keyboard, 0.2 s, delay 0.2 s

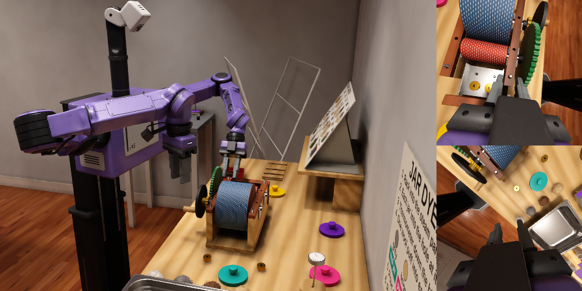R -104 423 993, 0 100 1, 64 0 -77, 34. L 41 555 1309, -16 80 -58, -96 0 27, 29. Base. Camera 695, 0 32 95, 100 0 0

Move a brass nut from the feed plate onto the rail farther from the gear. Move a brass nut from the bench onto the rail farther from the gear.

R> d11 f8 s1 L> d1 r10 w7 z5
